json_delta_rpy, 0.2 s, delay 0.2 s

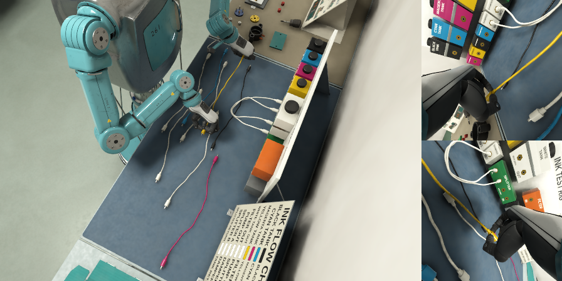R 367 -178 54, 3 -37 -93, 100 6 1, 0, tips 18 36 105, 18 57 107, 6 44 65. L 368 215 55, 0 38 -93, -100 -3 -1, 0, tips 18 -36 105, 18 -57 108, 6 -44 64. Base. Camera 550 -672 1088, -13 42 -90, 91 41 6

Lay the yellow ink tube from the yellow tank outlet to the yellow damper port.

{"right": {"position": {"x": 10.3, "y": 11.4, "z": 23.2}, "rotation": {"roll": -0.3, "pitch": -0.2, "yaw": 7.5}, "thumb": {"thumb_x": -0.7, "thumb_y": -2.0, "thumb_z": 1.5}, "index": {"index_x": -0.5, "index_y": 1.3, "index_z": 0.9}}, "left": {"position": {"x": 6.1, "y": -1.1, "z": 11.3}, "rotation": {"roll": -0.1, "pitch": -0.2, "yaw": -8.1}, "thumb": {"thumb_x": -0.5, "thumb_y": 7.3, "thumb_z": 4.9}, "index": {"index_x": -1.5, "index_y": -6.3, "index_z": 4.9}, "middle": {"middle_x": 0.0, "middle_y": -0.6, "middle_z": -1.0}}}
